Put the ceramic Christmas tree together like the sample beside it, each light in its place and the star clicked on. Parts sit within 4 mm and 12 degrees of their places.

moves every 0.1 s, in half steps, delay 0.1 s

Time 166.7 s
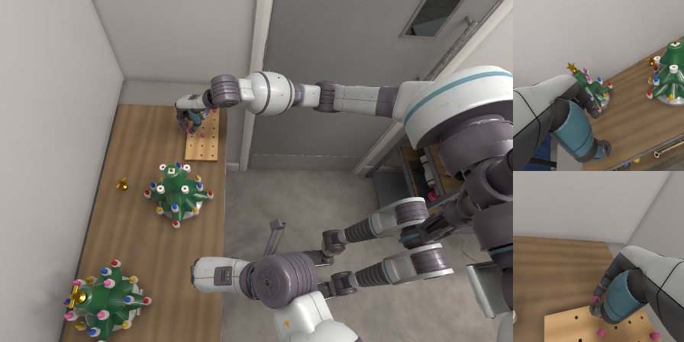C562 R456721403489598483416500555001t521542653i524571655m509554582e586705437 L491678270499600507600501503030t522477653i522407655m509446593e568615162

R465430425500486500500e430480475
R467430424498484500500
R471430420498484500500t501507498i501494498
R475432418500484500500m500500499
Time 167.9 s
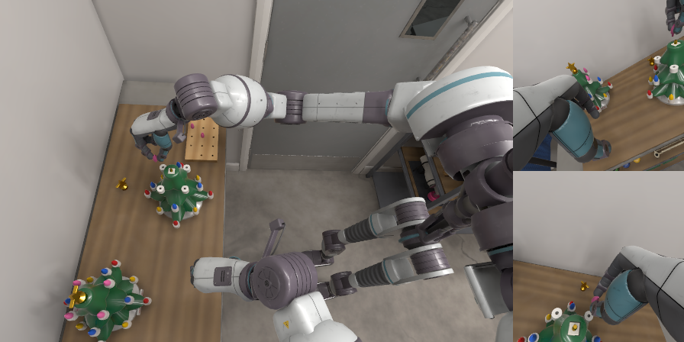C562 R443681348495598481403500525001t521542653i525571655m509555581e546694410 L491678270499600507600501503030t522477653i522407655m509446593e567615162

R514536437i501493498m500500499
R508546468498500500500t502507499i501492498
R503538492t502508498i501491497
R500518502m500500499
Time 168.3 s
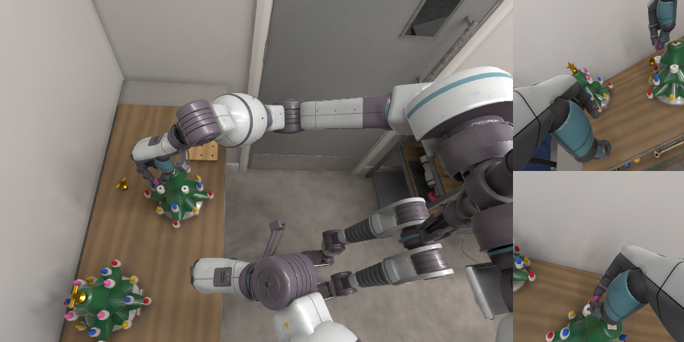C562 R446687334496598481403500523001t521542653i525571655m509555580e545697404 L491678269499600507600501503030t522477653i522407655m509446593e567616162

R500504502500500500500
Ri501492498
hold
hold
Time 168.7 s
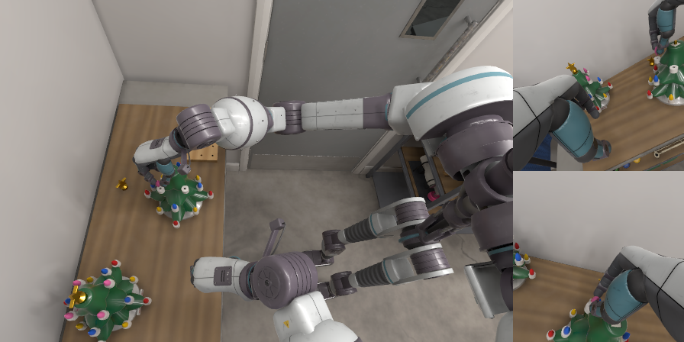C562 R446689334496598480403500523001t522542653i524571655m509555579e546698404 L491678270499600507600501503030t522477653i522407655m509446593e567615162

R500500500500500498500
R498504500497500490500
R496508498495500484500
R496508498495500488500
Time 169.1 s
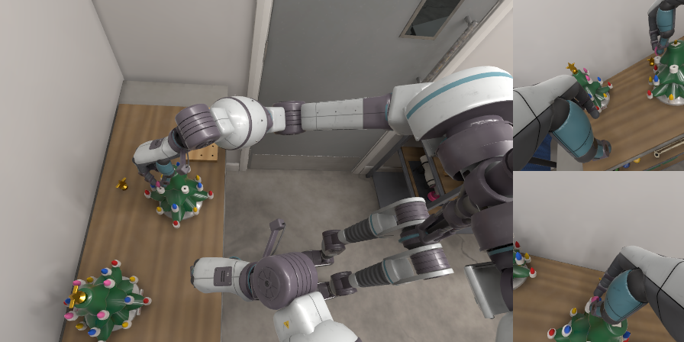C562 R446689334497598480403502523001t522542653i524571655m509555579e546698403 L491678270499600507600501503030t522477653i522407655m509446593e567615162

R498508500
R500510500
R500510500
R500510500
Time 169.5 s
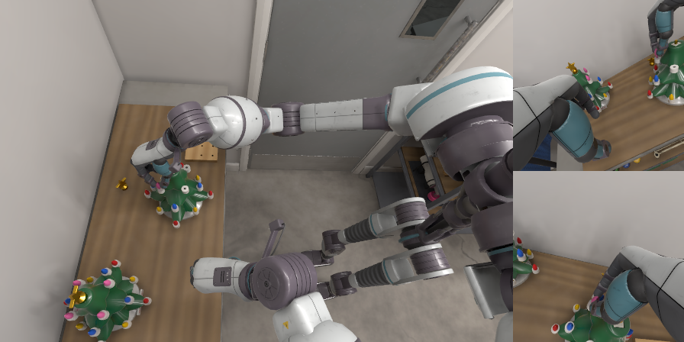C562 R446691334504597477403510523001t522542653i524571655m509555579e545698402 L491678270499600507600501503030t522477653i522407655m509446593e567616162

R500510500
R500510500
R500510500
hold
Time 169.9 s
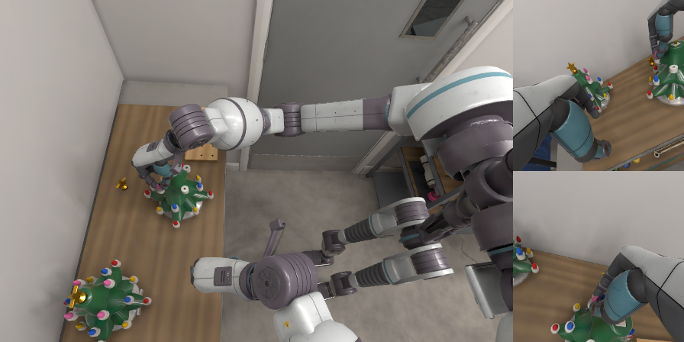C562 R446694334504597477403509523001t522542653i524571655m509555579e546699402 L491678270499600507600501503030t522477653i522407655m509446593e567616162

hold
hold
Rt501504499i501496499
Rt501500500i500499500
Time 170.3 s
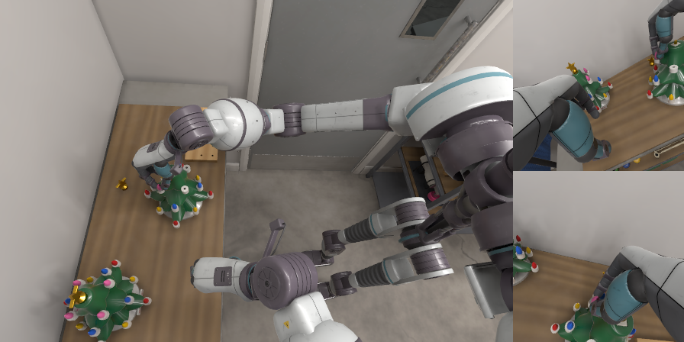C562 R446694334504597477403509523001t522542653i524571655m509555579e546699402 L491678270499600507600501503030t522477653i522407655m509446593e567615162

Rt500499500i500501500
Rt500499500
Rt500499500i500501500
Rt500499500i500501500
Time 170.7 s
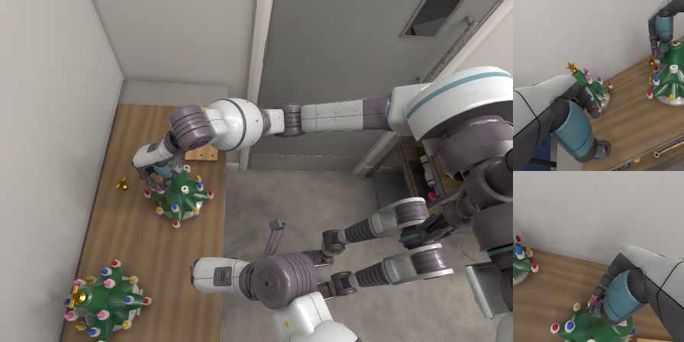C562 R446694334504597477403509523003t522540653i524573656m509555579e546699402 L491678270499600507600501503030t522477653i522407655m509446593e567616162

Rt500495500i499505500
Rt500496500i499504500
Rt500498500i500505500m500498504
Rt500501500i500502499m500500505
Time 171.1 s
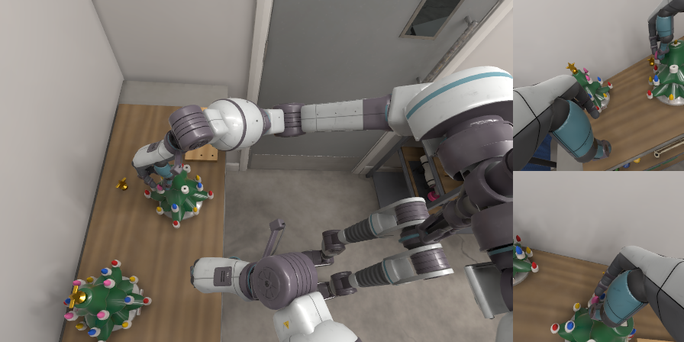C562 R446694334504597477403509523009t522536653i523577656m509555579e546699402 L491678270499600507600501503030t522477653i522407655m509446593e567616162

R500486500m500500505
R500462500m499500508
R495440514
R487434541m500500506
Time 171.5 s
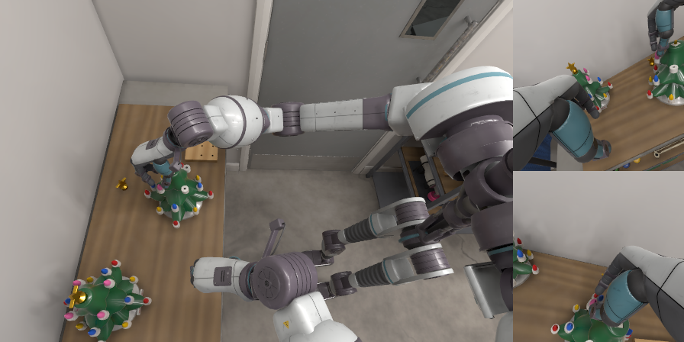C562 R446689334504597477403509523008t522538653i524578655m509554588e545698402 L491678270499600507600501503030t522477653i522407655m509446593e567616162

R485452573
R488486595502500500500m500500503
R495518606506500500500
R505534605514498501500t499501500e543496571
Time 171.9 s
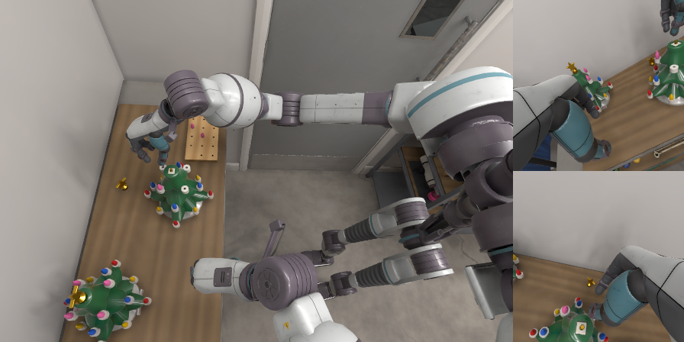C562 R443682350504598479403509523008t522538653i524578655m509554592e544692408 L491678270499600507600501503030t522477653i522407655m509446593e567616162

R516544597520498503500e549498573
R524550590524498504500e555502572
R532560586522500503500
R536558585518500503500
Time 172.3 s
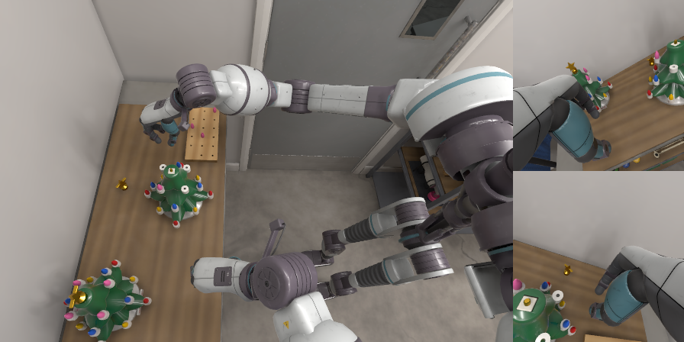C562 R446691369502600491403504523007t521538653i524578655m508554593e554692423 L491679270499600507600501503030t522477653i522407655m509446593e567616162

R540562585512500503500
R547564581506500500500
R549564579
R551566576
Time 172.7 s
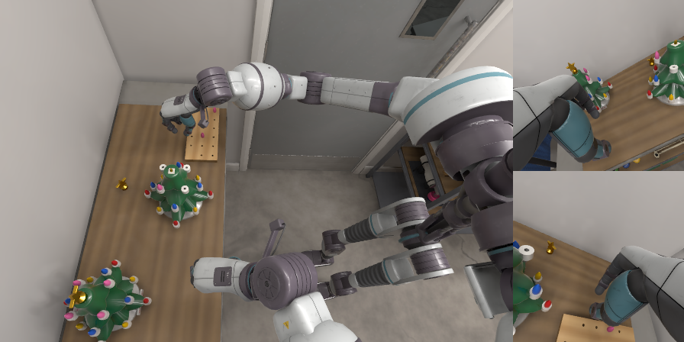C562 R456706390500600500403500523007t521539653i524578655m508554593e570695437 L491678270499600507600501503030t522477653i522407655m509446593e567616162

R553568570
R552566564
R541562551
R524556532
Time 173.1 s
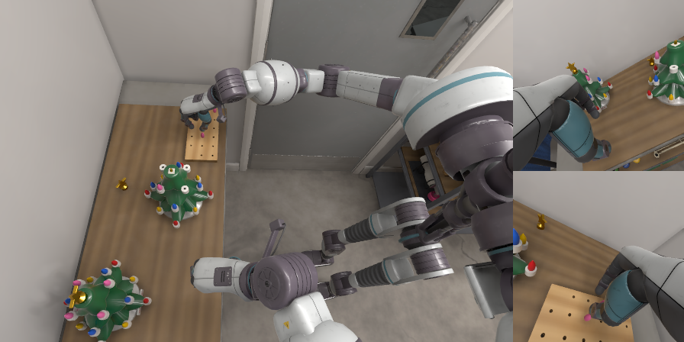C562 R466720404500600500403500523007t521539653i524578655m508554593e589695448 L491678270499600507600501503030t522477653i522407655m509446593e568616162

R511542515
hold
R500504500
hold
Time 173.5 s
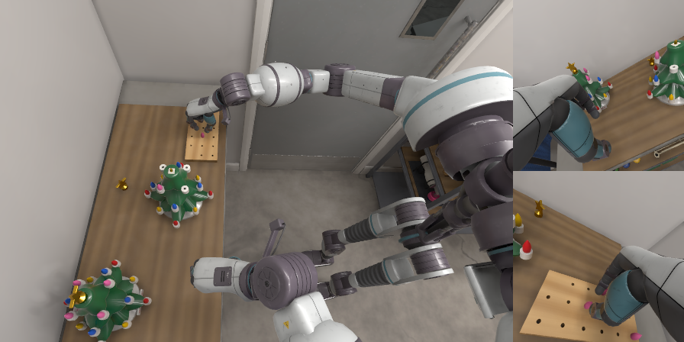C562 R469727407500600500403500523007t521539653i524578655m508554593e596696451 L491678270499600507600501504030t522477653i522407655m509446593e567616162

hold
hold
R502520498
R502538498
R502542498
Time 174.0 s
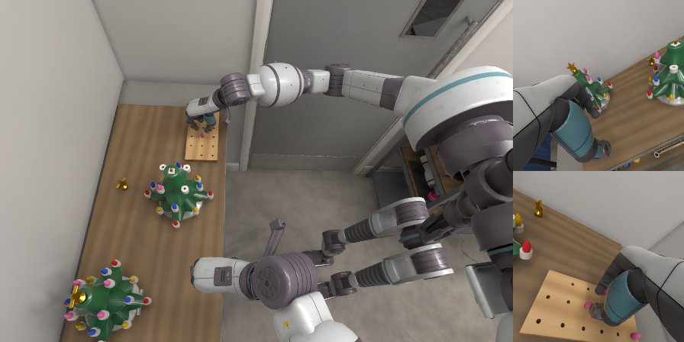C562 R469727408500600500403500523007t521539653i524578655m508554593e596696450 L491678270499600507600501503030t522477653i522407655m509446593e567615162

R500528500e508502501
R500516500e504498502
R500506502
hold
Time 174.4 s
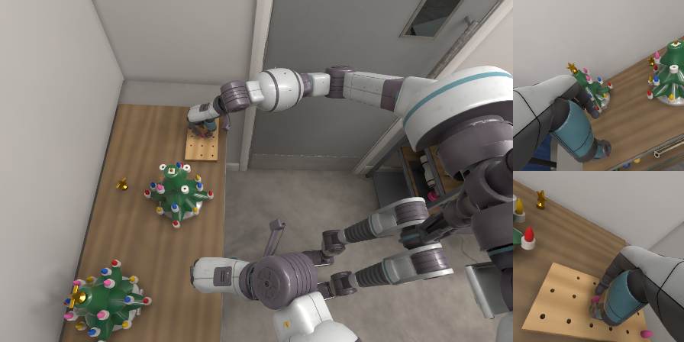C562 R469734407501600500403501523007t521539653i524578655m508554593e598698450 L491678270499600507600501503030t522477653i522407655m509446593e568615162

hold
Rt500501500i500499500
Rt500505500i500496500
hold
Rt500505500i500496500
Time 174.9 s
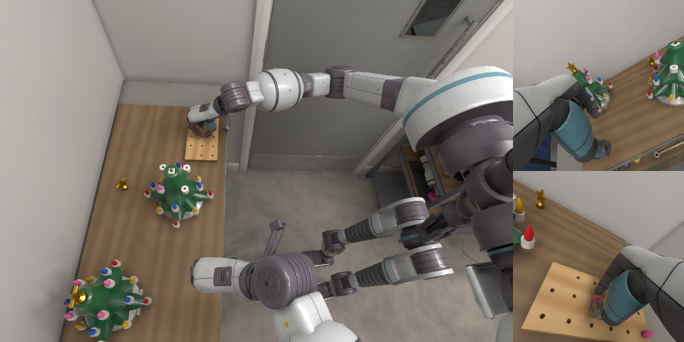C562 R469735407501600500403501523007t521539653i524578655m508554593e598698450 L491678270499600507600501503030t522477653i522407655m509446593e567615162

Rt500504500i500496500
Rt500501500i500499500
Rt501504498i501496498m500500498
Rt501508497i501492497m500499496
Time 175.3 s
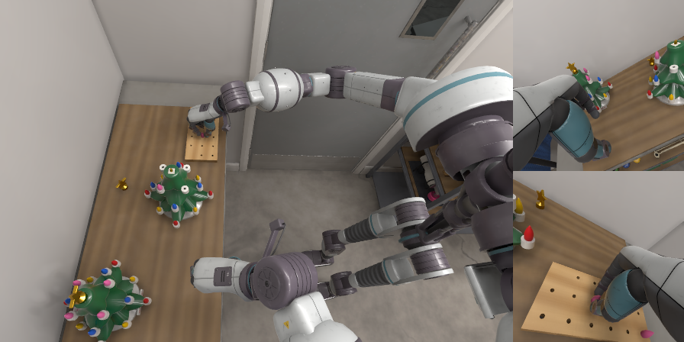C562 R469735407501600500403501523000t521544654i524574655m508554593e598698450 L491678270499600507600501503030t522477653i522407655m509446593e567615162

R500498500t501511497i502490497
R500486500t501510497m500500496
R500472500m500500496
R500462498i501490497m500500496
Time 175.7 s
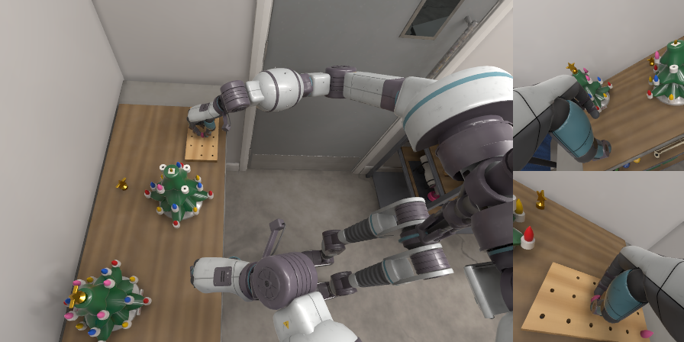C562 R469734407501600500403501523000t521545653i524573655m508553589e598697450 L491678270499600507600501503030t522477653i522407655m509446593e567615162

R503454490m500500496
R506442466
R512434441m500500496
R515432425
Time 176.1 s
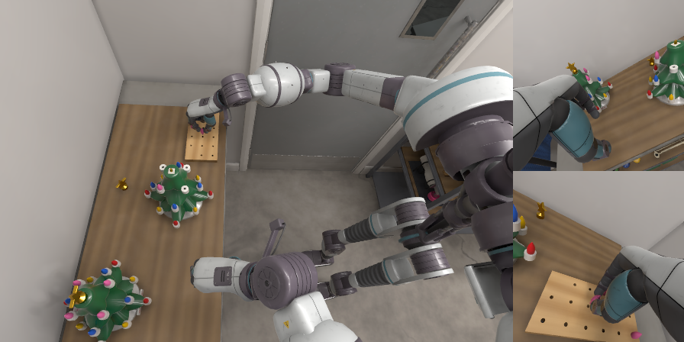C562 R470724404500600500403500523000t521545653i524573655m509554584e595695451 L491678270499600507600501503030t522477653i522407655m509446593e567615162

R517434419m500500497
R518436417500496498500m500501498
R516438417500490498500
R512440415500480498500m500502498
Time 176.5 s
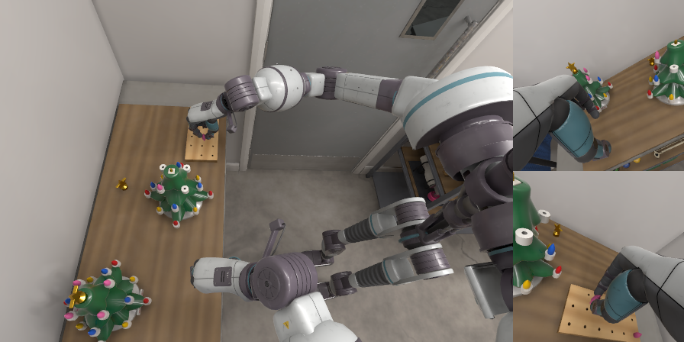C562 R473710388500600500403500522000t521545653i524573655m509554580e586697445 L491678270499600507600501504030t522477653i522407655m509446593e567615162

R510442412500472500500
R506444412498468500500
R502446412498466498500
R492450409498466498500
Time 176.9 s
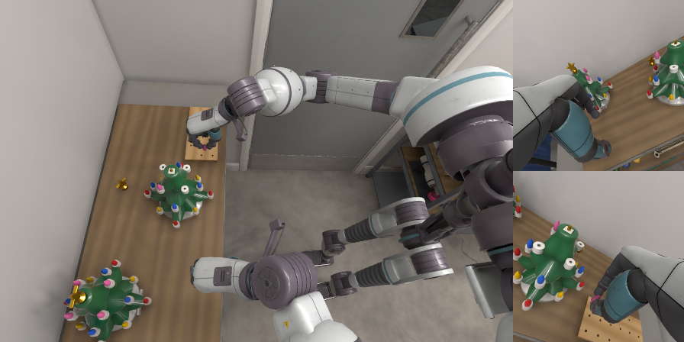C562 R476697369500600501400500504000t521545653i524573655m509556579e575696439 L491678270499600507600501503030t522477653i522407655m509446593e567615162

R486454407500468500500
R476460406500468500500
R466466410498468500500
R459482417498470500500
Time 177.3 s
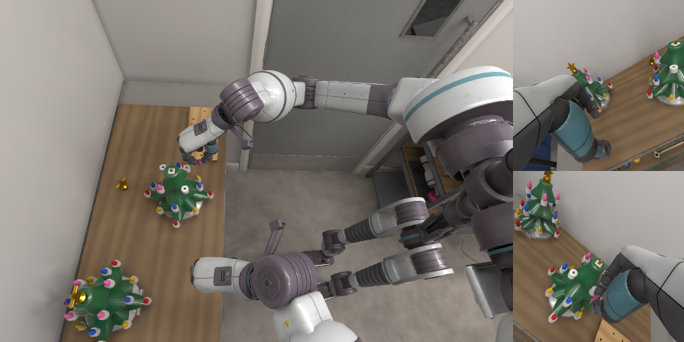C562 R473687349500600501402501480000t521545653i524573655m509556579e560694429 L491678270499600507600501504030t522477653i522407655m509446593e567615162

R457500431498474500500
R467520456498480500500
R481530479498486502500
R494526494
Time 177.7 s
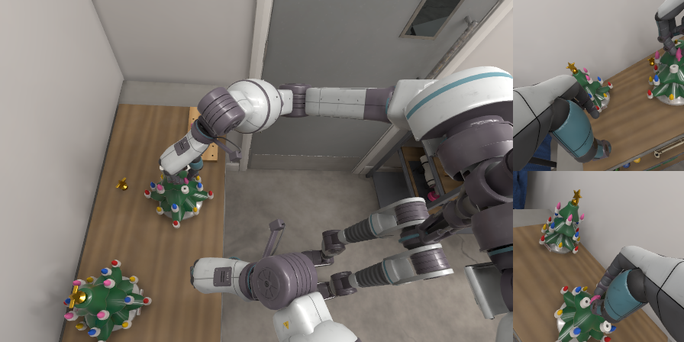C562 R466685335501600501407501462000t521545653i524573655m509556579e550692418 L491678270499600507600501504030t522477653i522407655m509446593e567615162

hold
hold
R500500500500500500500
R498502500
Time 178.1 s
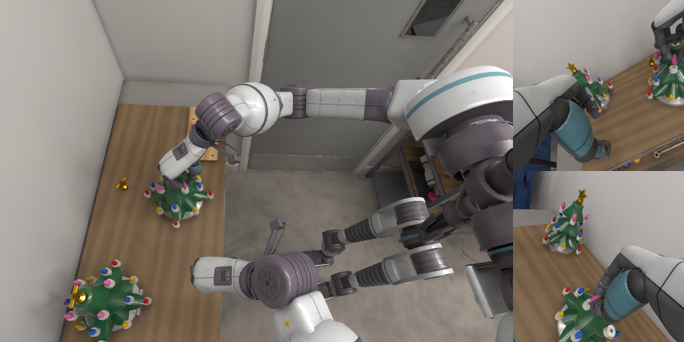C562 R464689334500600500409500458000t521545653i524573655m509556579e552694418 L491678270499600507600501503030t522477653i522407655m509446593e567615162

R496502502
R494502502
R496504502
R500508500
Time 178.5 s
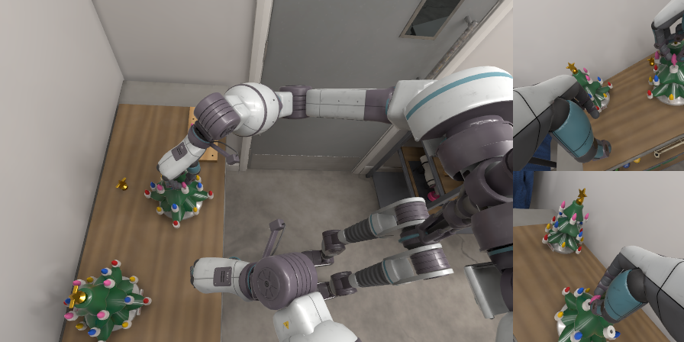C562 R464689334500600500409500458000t521545653i524573655m509556579e551694418 L491678270499600507600501503030t522477653i522407655m509446593e567615162

R502512500
R500512500
R500512500
R500512500
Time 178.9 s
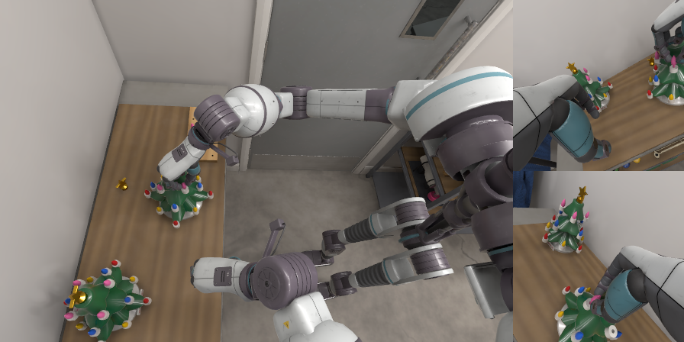C562 R464691334500600500409500458000t521545653i524573655m509556579e552695418 L491678270499600507600501503030t522477653i522407655m509446593e567615162

R500512500
R500510500
R500506500
hold
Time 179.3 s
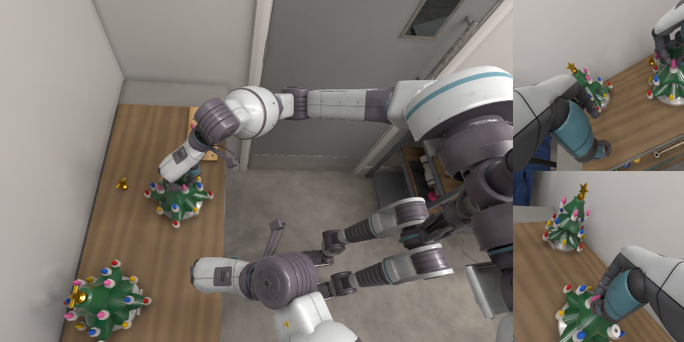C562 R464694334500600500409501458000t521545653i524573655m509556579e553696419 L491678270499600507600501503030t522477653i522407655m509446593e567615162

hold
Rt501505499i501495499
Rt500499500i500499500
Ri500501500
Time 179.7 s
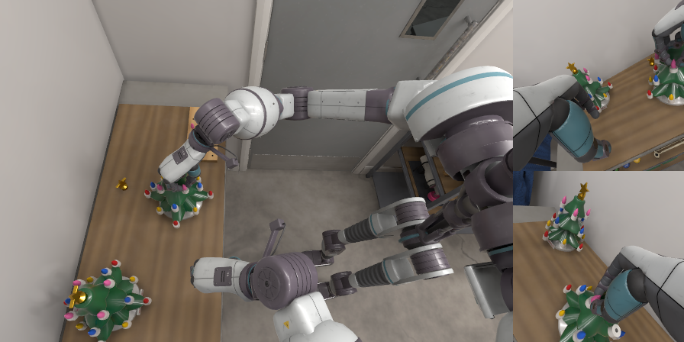C562 R464694334500600500409500458000t521544653i524573655m509556579e553696419 L491678270499600507600501503030t522477653i522407655m509446593e567615162

hold
Rt500500499i500501500
Rt500499500i500501500
Rt500497500i499503500
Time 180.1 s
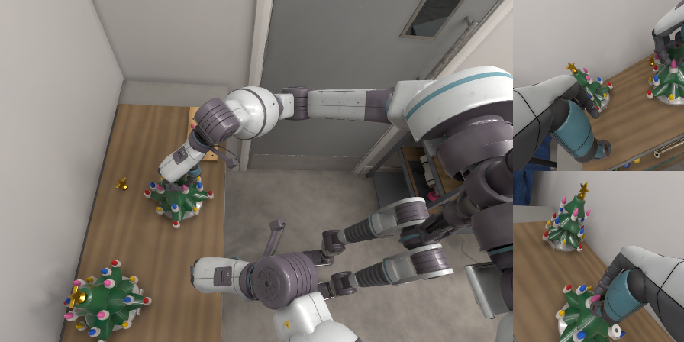C562 R464694334500600500409500458002t521543653i524575655m509556579e553696419 L491678270499600507600501503030t522477653i522407655m509446593e567615162

hold
Ri500501500m500500502
Rt500498500
R500488500i500501500m500499508
R500464500m500497508
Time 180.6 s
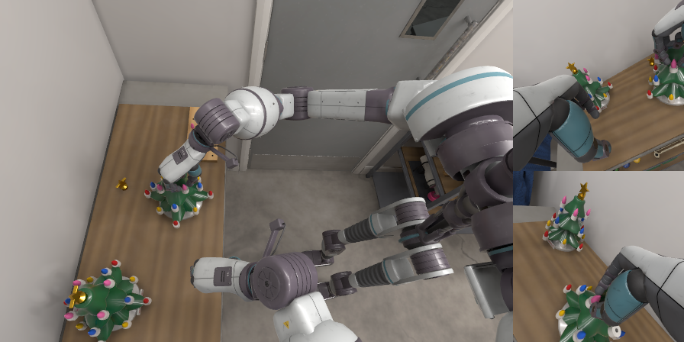C562 R464694334500600500409500458006t521540653i524577655m509556580e553696419 L491678270499600507600501503030t522477653i522407655m509446593e567615162

R501440508498504500500m500499508
R506426526496508500500m500500506
R510442553496512500500m500501504
R514476583494514498500m500500503
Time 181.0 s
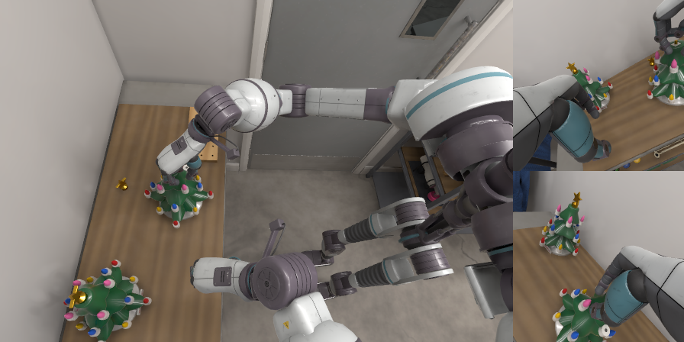C562 R464683336500600499408500461007t521539653i524578655m509554590e550692419 L491678270499600507600501503030t522477653i522407655m509446593e567615162

R513514599494516498500m500500502
R507536603494516498500
R499548598494516498500
R496554592494516500500
